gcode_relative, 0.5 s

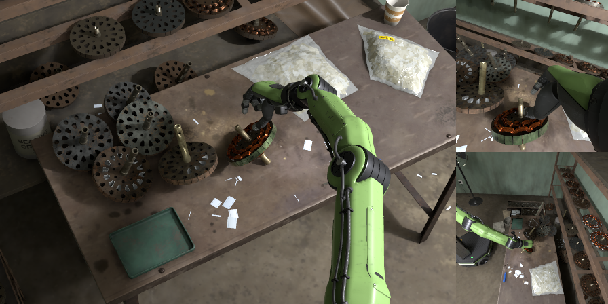R 380 -775 131, 30 19 -93, 72 -69 9, 21, tips 15 22 124, 15 72 125, 6 43 74, -10 40 66. Camera 177 244 1447, 14 -56 -82, -96 -28 3

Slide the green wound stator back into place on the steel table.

G91 G1 X8.5 Y3.7 Z-18.2 A9.7 B0.8 C-14.8 S21.4
